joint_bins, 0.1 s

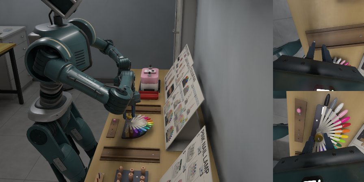R joints 66 15 -93 106 -116 88 155, 333 7 78, 1 -1 -100, 88 47 0, 35. L joints 31 61 -61 133 54 -89 135, 284 229 73, 0 1 -100, 94 -35 0, 23. Torso joints 420. Base. Camera 486 -1242 781, -8 91 -41, 100 8 -1

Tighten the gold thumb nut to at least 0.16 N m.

133 128 123 128 131 123 85 82 128 128 128 128 128 128 128 53 128 128 128 128
